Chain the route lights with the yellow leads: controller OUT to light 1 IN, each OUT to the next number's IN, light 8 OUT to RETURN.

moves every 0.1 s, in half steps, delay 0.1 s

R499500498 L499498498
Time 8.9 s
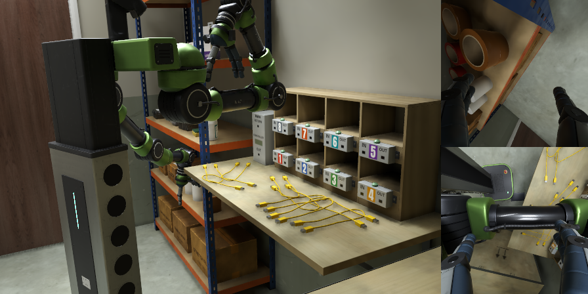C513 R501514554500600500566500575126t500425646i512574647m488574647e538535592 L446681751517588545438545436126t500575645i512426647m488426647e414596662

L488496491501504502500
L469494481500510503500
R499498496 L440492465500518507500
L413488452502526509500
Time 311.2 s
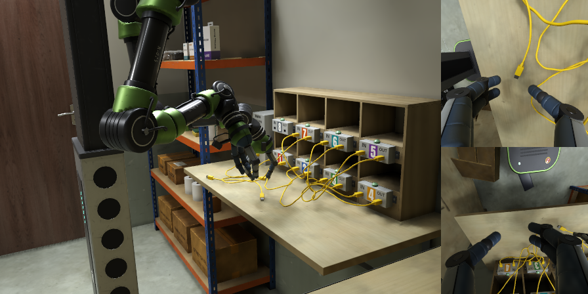C513 R516582524524596511458500591046t500469645i512531647m488532646e444537465 L530610591496600501598504517045t500531645i512469646m488469646e430548600

L507542522499506498500
hold
L498504504
L497500500
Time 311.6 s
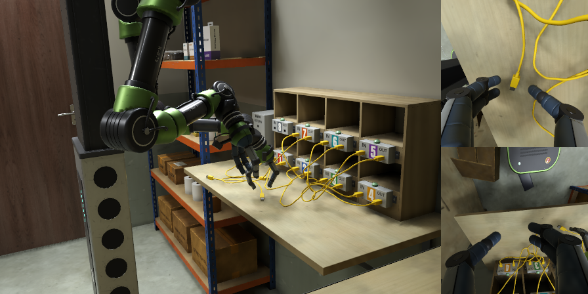C513 R517583524524596511458500591046t500469645i512531647m488532646e444537465 L531618595496600501599504512045t500531645i512469646m488469646e431548600

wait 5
L500498500
hold
hold
hold
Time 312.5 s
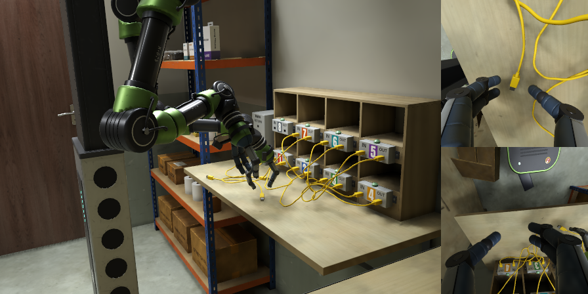C513 R517582524524596511458500591046t500469645i512531647m488532646e444537465 L531618594496600500599504512045t500531645i512469646m488469646e431548600

L500512500497502500500t500497500i500504500m500503500
L500524500496504501500t500496500m500504500
L500536500494504502500i500505500m500504500
L500538500t500496500i500504500m500504500
L500536500497502500500t500496500i500504500m500504500
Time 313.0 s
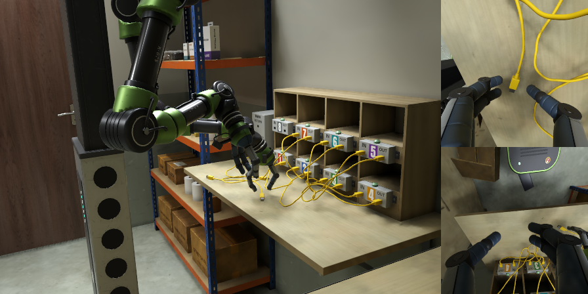C513 R516582524524596511458500591046t500469645i512531647m488532646e444537465 L532621594496600498599505510039t500528645i512473646m488472646e432547600

L500528500i500504500m500504500
L498520501499500498500t500496500i500504500m500504500
L498512501i500504500m500504500
Lt500497501i500504501m500504501
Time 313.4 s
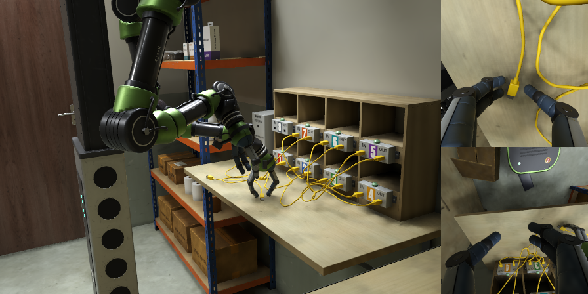C513 R517583524524596511458500591046t500469645i512531647m488532646e444537465 L532627594496600497599505510030t500524645i512478646m488476646e434547600

L497502500t500497501i500504501m500504501
Lt500496500i500505500m500504500
Lt500495500i500506500m500506500
Lt500495500i500506500m500506500
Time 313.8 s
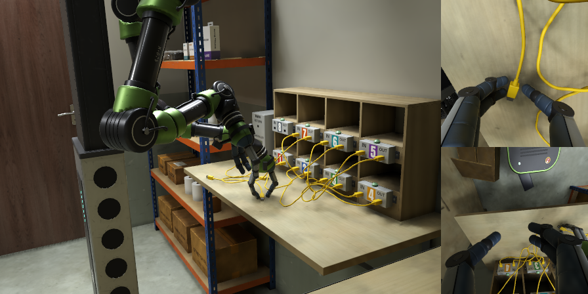C513 R517582524524596511458500591046t500469645i512531647m488532646e444537465 L532628594496600497599505510021t500520646i512482647m488481647e434547600

Lt500495500i500506500m500505500
Lt500498500i500506500
Lt500495498i500505498m500505498
Lt500483492i500513494m500514494
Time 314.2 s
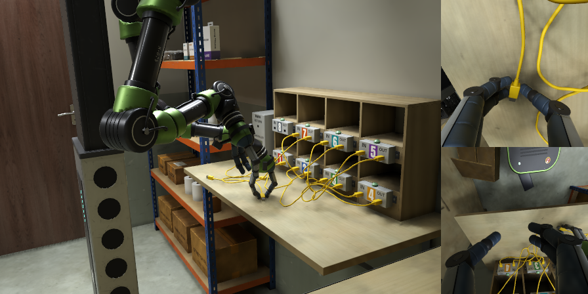C513 R517582524524596511458500591046t500469645i512531647m488532646e444537465 L532628594496600497599504510013t500516646i512487647m488485647e434547600

Lt500472485i500521489m500522490
Lt500470482i500524487m500524488
Lt500474486i500522489m500522490
Lt500481491i500517492m500517493
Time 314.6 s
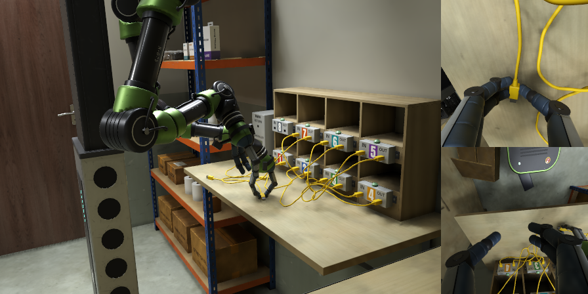C513 R517583524524596511458500591046t500469645i512531647m488532646e444537465 L532628594496600497599505510008t500513644i512489647m488487646e434547600

hold
L498496501
L498480501500498500500i500516492
L497460502500494500500
